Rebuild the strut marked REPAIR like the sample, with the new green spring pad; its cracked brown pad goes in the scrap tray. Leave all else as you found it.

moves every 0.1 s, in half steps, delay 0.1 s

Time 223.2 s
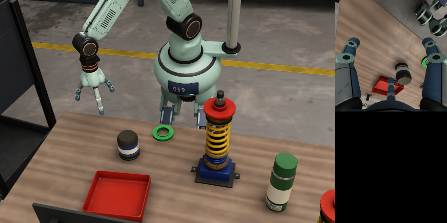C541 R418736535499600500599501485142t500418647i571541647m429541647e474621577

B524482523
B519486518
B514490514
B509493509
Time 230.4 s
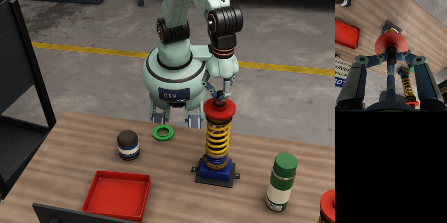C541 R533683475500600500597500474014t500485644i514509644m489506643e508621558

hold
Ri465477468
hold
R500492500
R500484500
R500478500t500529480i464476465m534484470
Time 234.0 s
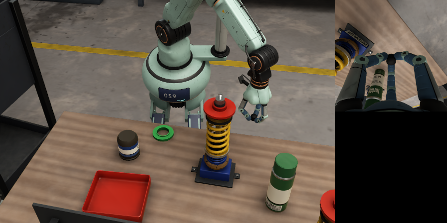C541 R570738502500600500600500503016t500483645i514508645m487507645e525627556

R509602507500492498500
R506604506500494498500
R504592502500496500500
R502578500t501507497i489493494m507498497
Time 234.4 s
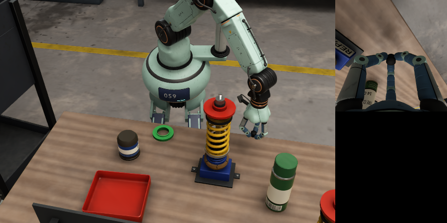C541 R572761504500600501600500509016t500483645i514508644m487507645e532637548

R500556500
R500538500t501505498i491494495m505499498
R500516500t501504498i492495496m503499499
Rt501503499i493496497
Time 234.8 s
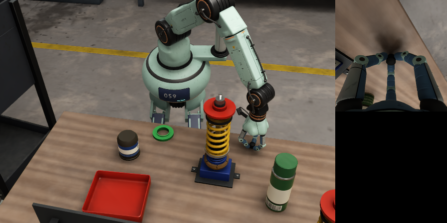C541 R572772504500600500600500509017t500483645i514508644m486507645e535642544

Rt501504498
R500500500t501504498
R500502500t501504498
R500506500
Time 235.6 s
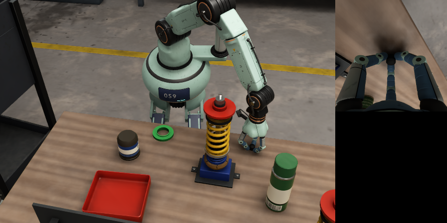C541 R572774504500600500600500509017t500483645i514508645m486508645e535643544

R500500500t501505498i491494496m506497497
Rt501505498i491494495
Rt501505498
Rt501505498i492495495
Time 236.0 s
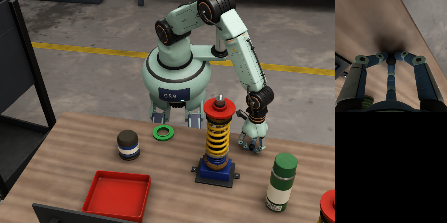C541 R572774504500600500600500509017t500483645i514508645m486508645e535643544

Rt501505498
Rt501505498
Rt500503499i496497498m504498498
Rt500501500i499500500m501500500
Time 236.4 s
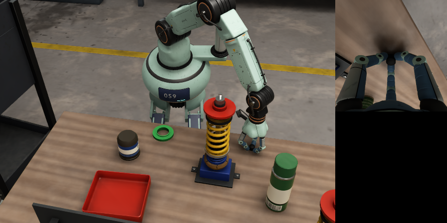C541 R572774504500600500600500509017t500483645i514508644m486508645e535643544

Rt500498500i501501500m498501500
R500500500t500496500i503502500m496502500
Rt500496500
Rt500497500
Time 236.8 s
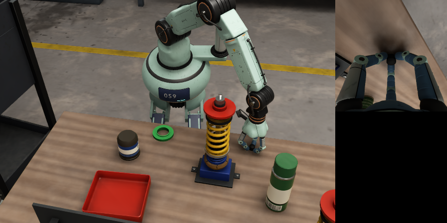C541 R572774504500600500600500509021t500481645i516510645m484509645e535643544

hold
hold
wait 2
R500484500t500495501i504502501m495503501
R500464500500502500500t500492501i507504501m493505501
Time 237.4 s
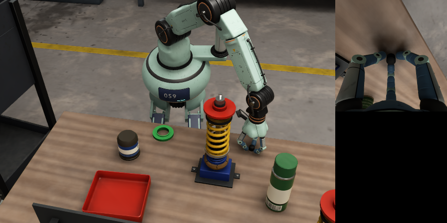C541 R572772504500600500600500509028t500477645i518511645m481510645e535642544

R500448502500508500500t500492501i508504501m492505501
R500438500500516500500i506503501m495503501
R500432500500526500500m497502501
R500430498500534500500t500499500
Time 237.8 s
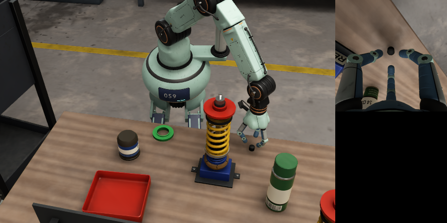C541 R572761504500600500600500500044t500470646i526515646m474515646e532637548

R498430498500538500500
R498430498500538500500
R496430498500538502500
R496430496500538502500
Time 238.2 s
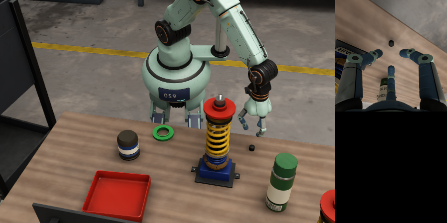C541 R572743504500600500595500468045t500469646i526515646m474515647e526627556

R496430494500538500500
R496430494502538500500
R494430494502536500500
R492430495500536500500
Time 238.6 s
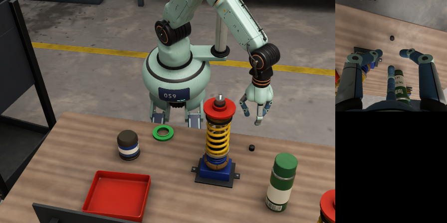C541 R571730503500600500584500445045t500469646i526515646m474515647e523623559

R491430493500538500500
R489430493500538502500
R489432491500536502500
R487432491500538500500
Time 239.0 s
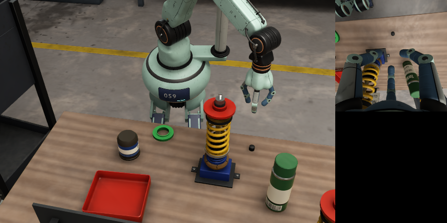C541 R568712501500600500562500421045t500469646i526515646m474515647e518618565

R485434489500538500500
R485432487500538500500
R483434487500536500500
R481434485500536500500
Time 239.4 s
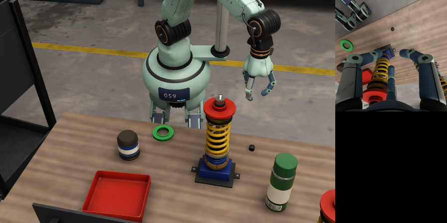C541 R565699499500600500540500408045t500469646i526515646m474515647e515617567

R477434484500538500500
R475436482502538502500
R472438478500538502500
R472442476500536500500
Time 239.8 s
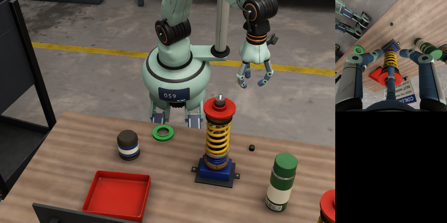C541 R560684495500600500512500401045t500469646i526515646m474515647e513616568

R466446474500536500500
R462450470500538502500
R458456469500538502500
R454464465500536500500
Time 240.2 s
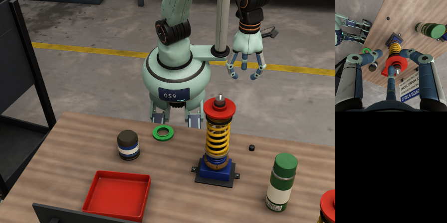C541 R551671488500600500479500402045t500469646i526515646m474515647e512617565

R447476461500536500500
R445492460500538500500
R449514461500538502500
R454534465500538502500
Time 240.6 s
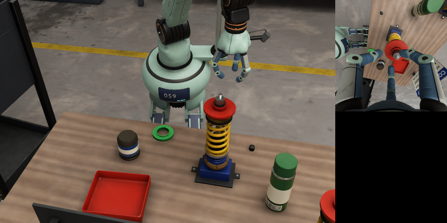C541 R540668481501600500455501411045t500469646i526515646m474515647e510619561

R464550472498538502500
R477558484498534500500
R487558493500526500500
R494552496500518500500t500504500i497498500m503498500
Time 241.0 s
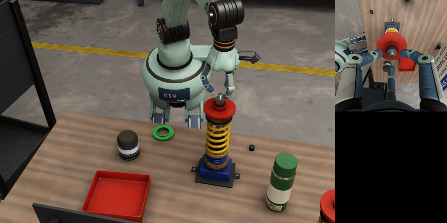C541 R533681475500600501432501427045t500469646i526515646m474515647e508621558

R500544498498510500500t500506498i492495497m509495497
R500534502t500503500i497498500m503498500
R500518502t500508498i489494496m511493496
Rt500500501i502501501m498501501
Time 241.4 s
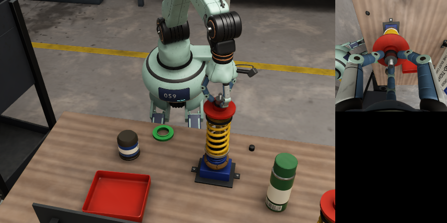C541 R533688475500600500428500430034t500474646i521512645m479512646e508621558

hold
Rt500501500i498499500m502499500
Rt500505499i494496498m507496498
Rt500506498i492495497m508495497
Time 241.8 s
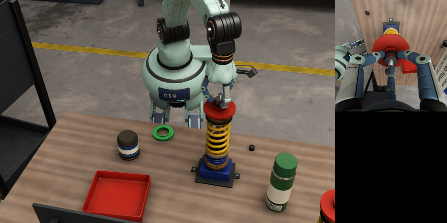C541 R533688475500600500428500430029t500476646i519511645m481511645e508621558

Rt500504499i495497499m505497499
Rm504498499
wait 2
R500502500500478500500
R500502500500456500500
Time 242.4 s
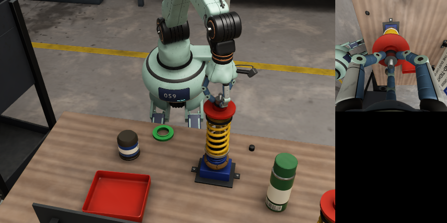C541 R533688475500600500430500428026t500478646i518511645m482510645e508621558

R500502500502448500500
R502504500502446500500i496495498m505499498
R502504500500446500500t500504499i496494498m506499498
R500502500500448500500
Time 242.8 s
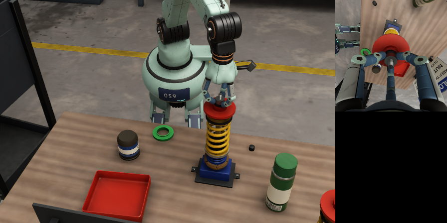C541 R533688475500600500462500407025t500478645i517512645m482509645e508621558

R500502500500446500500t500504498i496493497m507499497
R500504500500446500500t500505498i495492497m509499497
R500502502500448500500t500506498i494491496
R500502502500452500500t500507497i493490495m509498496
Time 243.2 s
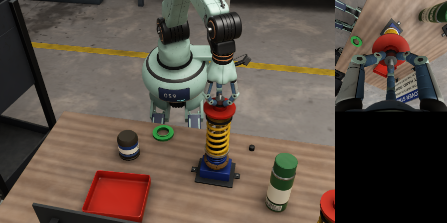C541 R533688475500600500506500400024t500479645i517512645m483509645e508621558

R500504500502468500500i492489494m511497495
R500504500t500507497i491488494m513497495
hold
Rt500509496i490487493m515498494
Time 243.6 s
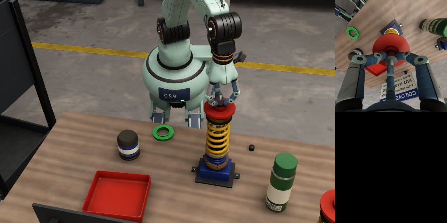C541 R533688475500600500520500402024t500479645i516511645m483508645e508621558

R500504502500492500500t500510495i489486492m516497493
R500504502500458500500t500511495m517497492
R500504502500422500500t500512495i487484491m518497492
R500502502500404500500i487483490m519497492
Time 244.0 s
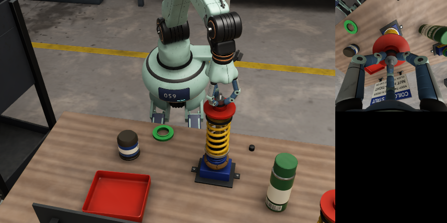C541 R533688475500600500540500408023t500480645i516513645m483506644e508621558

R500502502502402500500t500512494i487480489m521499491
R500502502502400500500t500513494i487478488m522499490
R500502502500400500500
R500502504500402500500i485481489m519497491
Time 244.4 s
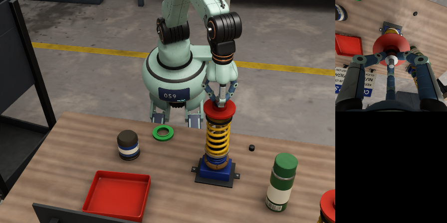C541 R533688475500600500591500459023t500480645i518511645m485508644e508621558

R500502506502402500500
R500504506502400500500t500512494m517496491
R498504504500400500500t500512495i483486489m516493491
R498502504500404500500
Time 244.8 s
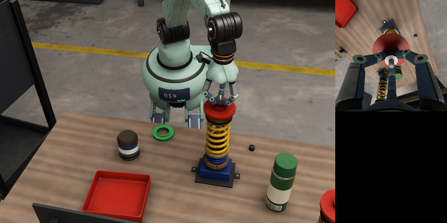C541 R534688475500600500595500532023t500480644i519508645m486511644e508621558

R496502504500402500500i482488489
R496502502500402500500
R496502502500402500500t500509496i485491492m512494494
R496502502500402500500t500503499i495496498m504498498
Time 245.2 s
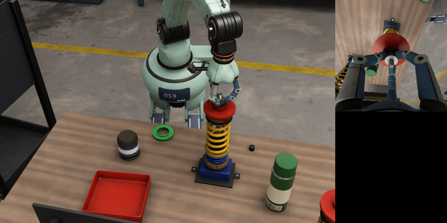C541 R534688475500600500549500587023t500480645i519508645m486511644e508621558

R496502502500408500500t500499500i501500500m499501500
R496502500500442500500t500497500i503501500m498502500
Rt500496500i504501500m498502500
Rt500497500
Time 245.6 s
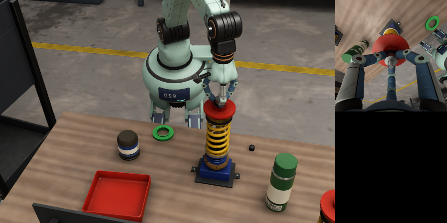C541 R533688475500600500498500600028t500478645i521509645m483512645e508620559

Rm500501500
R500500500500508500500
R500500500500544500500t500501500
R500500500500584500500
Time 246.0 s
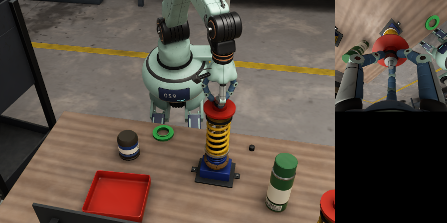C541 R533688475500600500505500600032t500475645i523510645m482513645e508620559

R500500500500604500500
R500500500500606500500
R500500500500608500500
R500500500502606502500
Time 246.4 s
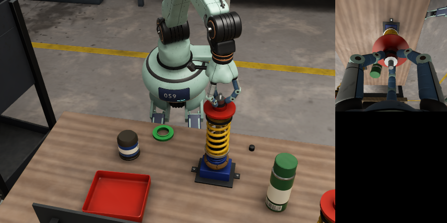C541 R533688475500600499580500560031t500476645i523510645m482514645e508620559

R500500500502606502500m500500499
R500500500500608500500
R500500500500606500500
R500500500500608502500m500499500
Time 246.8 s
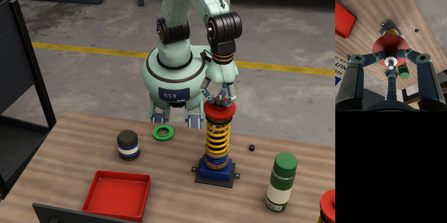C541 R533688475500600500600500493032t500476645i523510645m482514644e508621558

R500500500500606502500
R500500500500608500500
R498500500500608500500
R500500500500608500500
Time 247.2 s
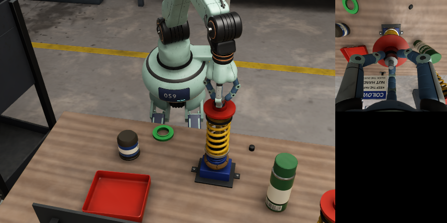C541 R533688475500600500563500422032t500476645i523510645m482514645e508621558

R500500500500606502500
R500500500500606502500
R500500500500606500500
R500500500500606500500t500499500i500501500m497501500
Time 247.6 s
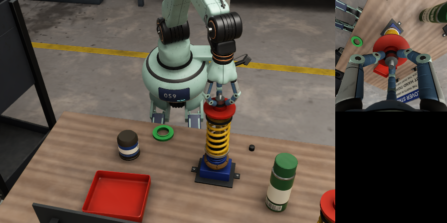C541 R533688475500600500486500401031t500476645i523510645m482513645e508621558

R500500500500606500500
R500500500500606502500t500497501i501503501m496501501
R500500500500606502500t500497501m496501502
R500500500498606500500t500497501i502503501
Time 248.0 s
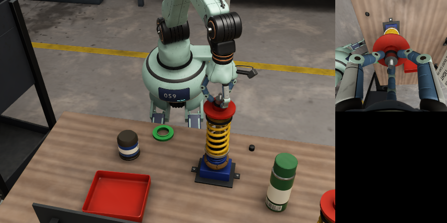C541 R533688475500600500413500450036t500474646i524512646m478514645e508621558

R500500500498608500500i501502501m497500501
R500500500500606502500m499499500
R500500500500606502500t500504499i494498498m505496498
R500500500500606500500t500504500i496498500m504498500
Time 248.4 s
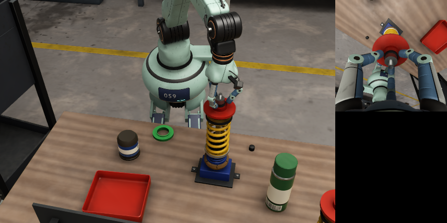C541 R533688475500600500404500529038t500473646i524513646m477513646e508621558

R500500500500608500500m503498501
R500500500500592500500t500503501i498499501m502499501
R500500500500516500500t500503501i497498501m503498501
R500500500500436500500t500504500i496498500m504497500
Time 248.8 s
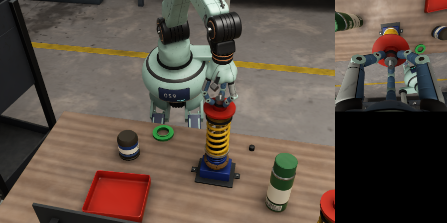C541 R533688475500600500431500573030t500477647i520512647m480511647e508621558

R500500500500400500500t500501500i499500500m501499500
R500502500500394500500t500506497i493496496m508496496
R500502500500394500500i493495496
R500500500500392498500t500507498m508497497
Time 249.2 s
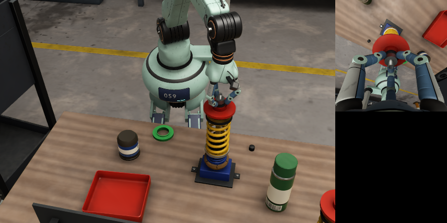C541 R533688475500600500400500503025t500479646i517511646m482509646e508621558

R500502500500392498500i494495498
R500502500500392500500t500506498i493494497m509497497
R500502500500394500500t500507497i492493496m510497496
R500502500502392500500t500508497i492491496m511496496
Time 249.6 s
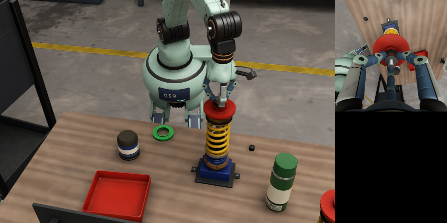C541 R533688475500600500422500437024t500480646i517512646m483509646e508620559

R500502500502392500500i491491496m512495495
R500502500500392498500t500509496i489490494m513495494
R500504500500394498500
R500504502500392500500t500511495i488489493m515494493
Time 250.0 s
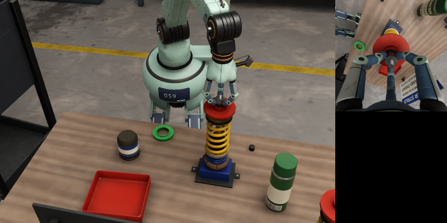C541 R533688475500600500493500400023t500480646i517511646m483509646e508621558

R500502502500392500500t500512495i487489493
R500502500502392500500i486488492m517492492
R500502500502392500500t500513494i484487491m518492491
R500502502500394500500t500514493i484487490m519491490
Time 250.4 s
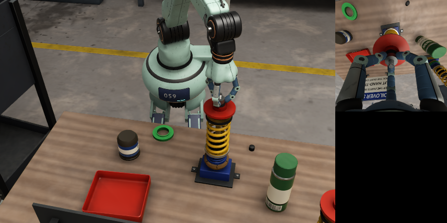C541 R533688475500600500568500427023t500481646i517511646m484509646e508621558

R500502502500394500500
R500502502500392500500
R500502502500394500500
R500502502502394500500
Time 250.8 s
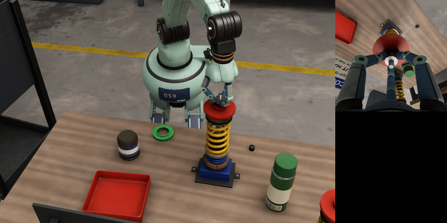C541 R533688475500600499600500509023t500481646i517510646m484510646e508620559

R500502502502392500500
R500502502500392500500
R498502502500392500500
R498502502500392500500t500511495i488490493m514494493
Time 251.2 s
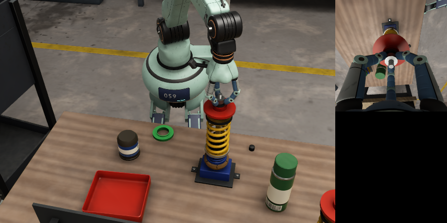C541 R533688475500600500561500579023t500481646i517510645m484509646e508621558

R498502500500394498500t500504498i496497498m505498498
R498502500502402500500t500499500i501501500m499500500
R498502500500438500500t500497500i503502500m497501500
R500502500500478500500t500495500i505502500m496503500
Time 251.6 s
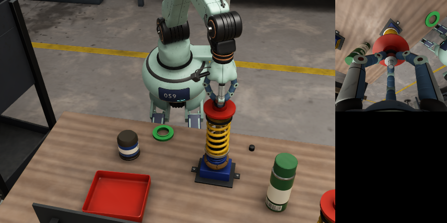C541 R533688475500600500501500600026t500479646i518511646m482510646e508621558

Rt500493500i507503500m494505500
R500500500500500500500i505502501m494504500
Rm496502501
R500500500500508500500m499501500
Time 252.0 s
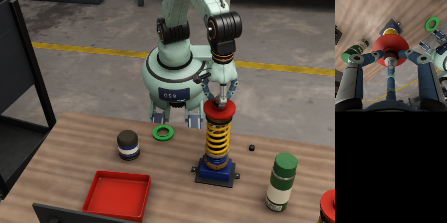C541 R533688475500600500497500600040t500472646i524514646m476514646e508621558

R500500500500546500500
R500500500500586500500
R500500500500604502500
R500500500500606502500
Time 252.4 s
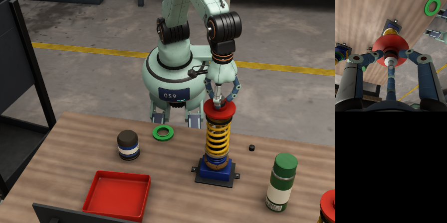C541 R533688475500600500540500592041t500472646i524514647m476514646e508621558

R500500500500606500500
R500500500500606500500
R500500500500608500500
R500500500500606502500
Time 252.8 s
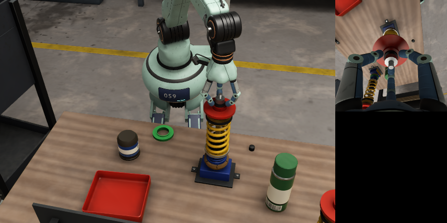C541 R533688475500600500594500533041t500472646i524514647m476514646e508621558

R500500500500606502500
R500500500500608500500
R500500500500606500500
R500500500500606500500
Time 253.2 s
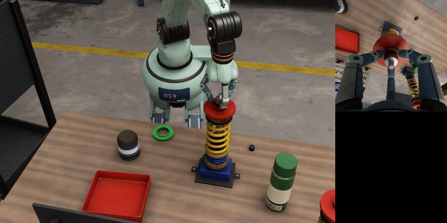C541 R533688475500600500589500454041t500472646i524514647m476514646e508621558

R500500500500606500500
R500500500500608500500
R500500500500608502500
R500500500500606502500
